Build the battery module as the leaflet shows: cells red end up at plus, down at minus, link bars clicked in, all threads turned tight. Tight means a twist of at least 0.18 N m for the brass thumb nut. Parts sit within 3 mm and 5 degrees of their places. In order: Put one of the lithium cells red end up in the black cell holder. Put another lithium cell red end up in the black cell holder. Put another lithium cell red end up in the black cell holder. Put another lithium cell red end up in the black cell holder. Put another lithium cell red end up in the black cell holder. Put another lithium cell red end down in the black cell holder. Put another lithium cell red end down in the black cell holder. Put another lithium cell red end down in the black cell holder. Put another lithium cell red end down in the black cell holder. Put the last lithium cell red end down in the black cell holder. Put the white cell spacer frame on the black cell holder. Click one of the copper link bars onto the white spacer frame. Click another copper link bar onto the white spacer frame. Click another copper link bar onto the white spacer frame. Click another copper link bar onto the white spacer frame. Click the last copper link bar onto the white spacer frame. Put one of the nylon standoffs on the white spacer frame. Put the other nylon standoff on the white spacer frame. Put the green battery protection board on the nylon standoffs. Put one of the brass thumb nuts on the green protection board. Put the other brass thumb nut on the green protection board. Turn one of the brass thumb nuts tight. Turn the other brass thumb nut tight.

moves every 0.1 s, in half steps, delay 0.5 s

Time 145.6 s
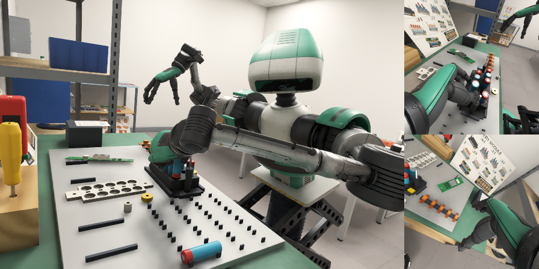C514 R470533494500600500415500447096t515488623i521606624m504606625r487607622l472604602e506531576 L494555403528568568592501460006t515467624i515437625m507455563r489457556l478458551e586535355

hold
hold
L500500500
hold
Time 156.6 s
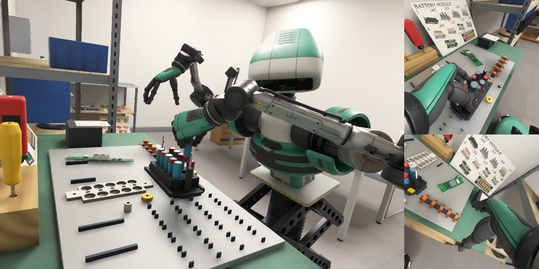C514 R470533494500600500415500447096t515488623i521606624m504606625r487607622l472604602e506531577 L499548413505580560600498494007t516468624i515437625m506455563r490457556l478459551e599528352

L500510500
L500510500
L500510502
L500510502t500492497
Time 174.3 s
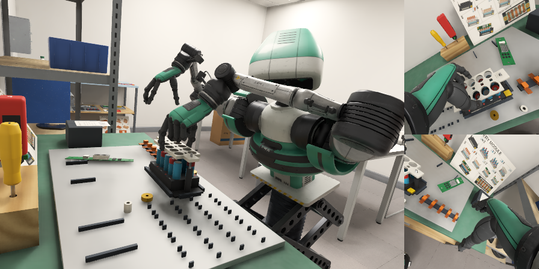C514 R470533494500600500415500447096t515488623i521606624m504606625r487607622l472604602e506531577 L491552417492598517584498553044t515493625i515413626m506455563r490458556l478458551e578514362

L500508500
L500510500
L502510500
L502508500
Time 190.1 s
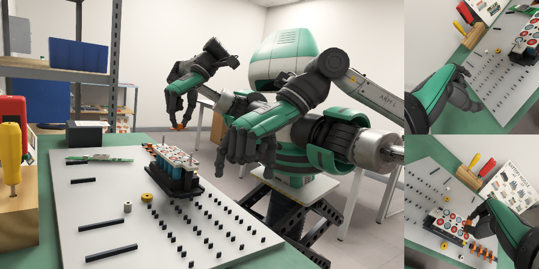C514 R495535414501600501416501446004t515533624i516559626m506545563r490543556l478542551e485506501 L527543360501600499598499520053t516499625i515407625m506457574r490459566l478461559e628527354

R500524500
R500510500
R500504500
hold
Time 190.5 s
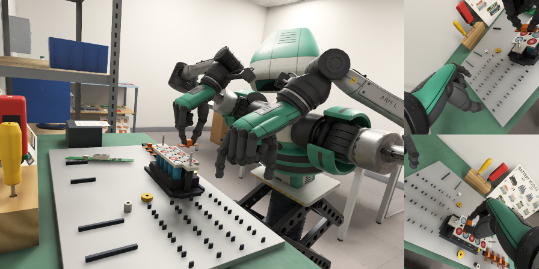C514 R500545405501600501416501445004t515533624i516559626m506545563r490543556l478542551e485511496 L526543360501600499598499520053t516499625i515407625m506457574r490459566l478461559e628527354

hold
hold
R500500502499500502500
R499502504493500506500e499494511
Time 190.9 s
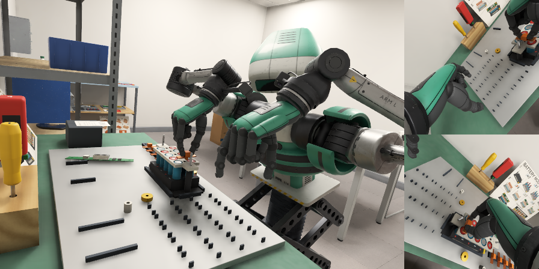C514 R499550405501600500416501445004t515533624i516559626m506545563r490543556l478542551e484513496 L527543360501600499598499520053t516499625i515407625m506457574r490459566l478461559e628527354

R497502505493500506500
R499502502497500505500
R500504500
R500506500
R500508500
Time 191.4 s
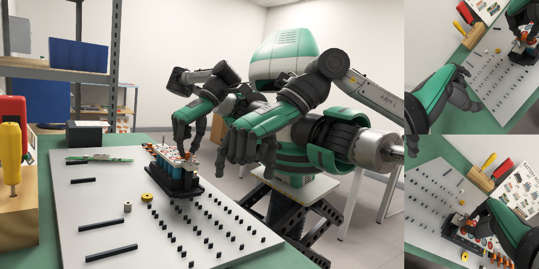C514 R499550405500600499416499445004t515533624i516559626m506545563r490543556l478542551e484512497 L526543360501600499598499520053t516499625i515407625m506457574r490459566l478461559e628527354

R500508500
R500510500t503512497
R500510502
R500514502
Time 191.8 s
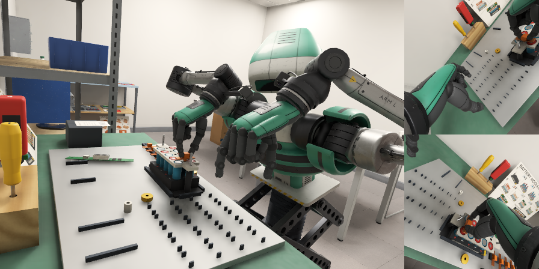C514 R499551405497600497416496445004t515533624i516559626m506545563r490543556l478542551e484513498 L527543360501600499598499520053t516499625i515407625m506457574r490459566l478461559e628527354

R500518500
R500522500
R500526500
R500530500t501512496
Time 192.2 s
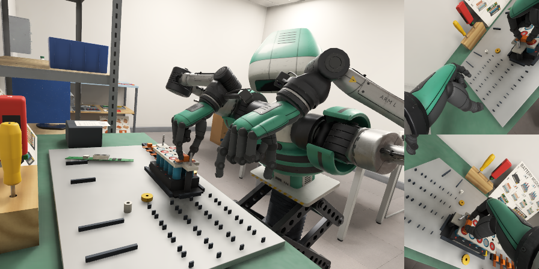C514 R499552405497600497416495445004t515533624i516559626m506545563r490543556l478542551e484513498 L527543360501600499598499520053t516499625i515407625m506457574r490459566l478461559e628527354

R498534500
R497502497500500500500 L497502497
R498502499502500500500
hold
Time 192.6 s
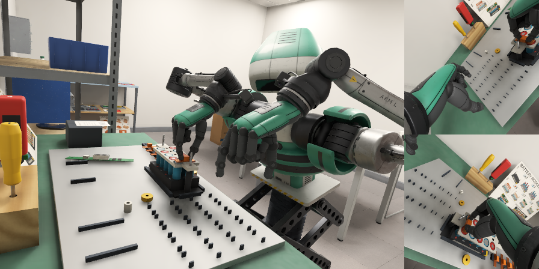C514 R499553405496600496416495446003t516534624i516560626m506545563r490543556l478542551e483514498 L527543360501600499598499520053t516499624i515407625m506457574r490459566l478461559e628527354

hold
L500498502
hold
R500502502502500500500t500510497i501489496
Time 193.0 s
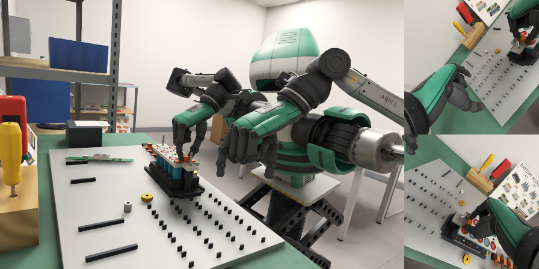C514 R499553405497600496416495446003t515534624i516560626m506545563r490543556l478542551e483514498 L527543360501600499598499520053t516499625i515407625m506457574r490459566l478461559e628528354

Rt500504499i500495499
Rt500499500i500501500
hold
Rt500498500i500502500
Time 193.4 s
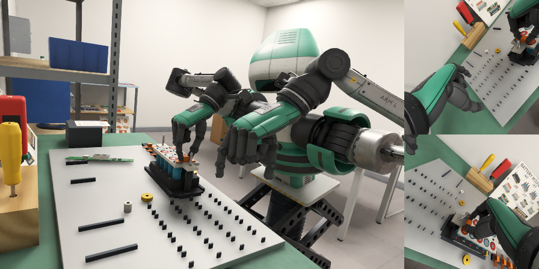C514 R499553405497600496416495446003t516534624i516560626m506545563r490543556l478542551e483514498 L527543360501600499598499520053t516499625i515407625m506457574r490459566l478461559e628527354

Rt500497500i500502500
Rt500494500i500505499m500500501
Rt500491500i500507499m500500502r500499502l500499504
Rt499491501i499507499m500499507r500498506l500499503
Rt499492501m500499504r500498505l501498506
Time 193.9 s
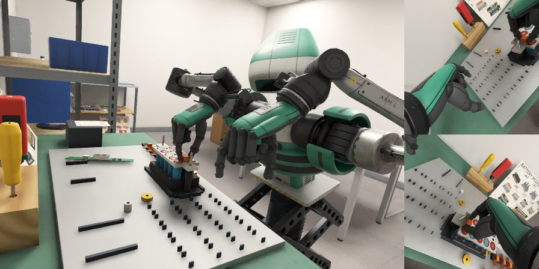C514 R499553405497600497416496446005t516533624i516562626m506545563r490543556l478542551e483514498 L527543360501600499598499520053t516499624i515407625m506457574r490459566l478461559e628527354

Rt499493501i499500500m500499508r500497504l501499504
R498488509t499493501i500498500r500498503l500500503
R491474523m500500505r500499503l500500502
R481470546502500500500t500501500i500498500
R469476574t500505500
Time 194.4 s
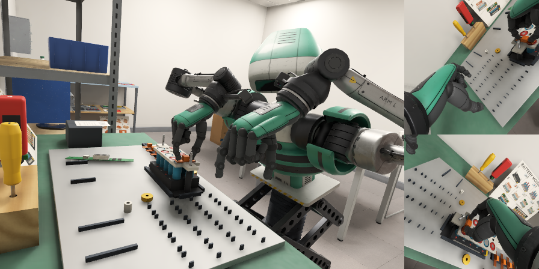C514 R499553405497600497416496446014t516528624i515569625m506544567r490541560l478541554e483514498 L526543360501600499598499520053t516499625i515407625m506457574r490459566l478461559e628527354

R460478595503502497500m500500501r500501501l500500501e483502595
R453480607t500504500r500501501e492504609
R452480611503500497500r500501501e498514616
R452482613505500497500e506522614
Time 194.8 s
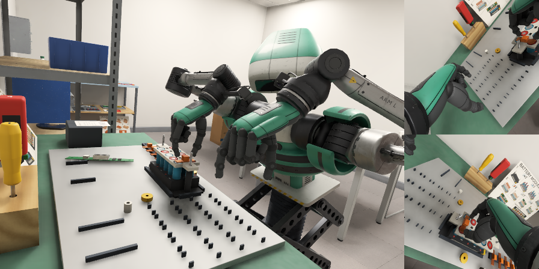C514 R498549409497600497416496446020t514521625i515568625m507543573r490539564l478540558e482513503 L526543360501600499598499520053t516499625i515407625m506457574r490459566l478461559e628527354

R457506599r500500501e513526602
R465536581504502499500
R479560549
R492572518
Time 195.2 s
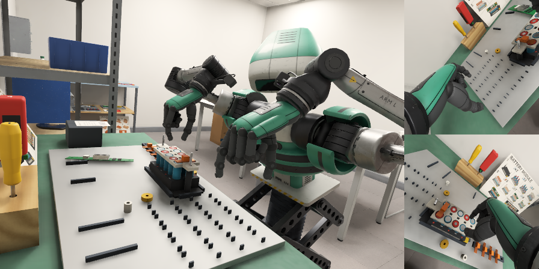C514 R489545430499600498416498446014t515526625i515567625m507543574r490540565l478540559e480515526 L526543360501600499598499520053t516499625i515407625m506457574r490459566l478461559e628527354

R499568502
R500554500
R502534500
R502518500
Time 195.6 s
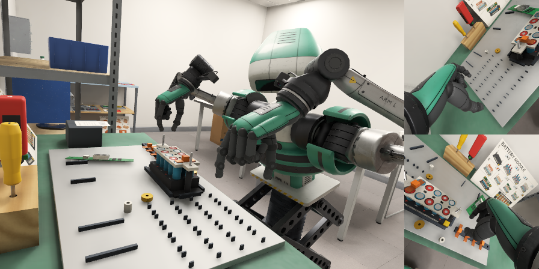C514 R480549450500600501415500447013t515527625i515567625m507543574r490540566l478540559e483522545 L526543360501600499598499520053t516499625i515407625m506457574r490459566l478461559e628527354

hold
hold
hold
R500506500
